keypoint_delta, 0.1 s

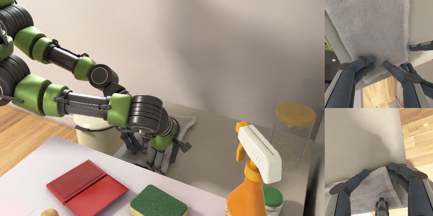R 10 614 640, 2 100 4, -62 4 -78, 43, tips 0 -31 145, 12 30 147, -12 30 146. L -69 606 704, 24 95 -22, 71 -32 -63, 16, tips 0 17 146, 12 -16 146, -12 -16 147. Camera 639, 0 55 84, 100 0 0

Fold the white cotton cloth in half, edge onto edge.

R500506500503500503497500496t500500500i500501500m500500500 L500506500503498497497501502t500500500i500499501m500500500
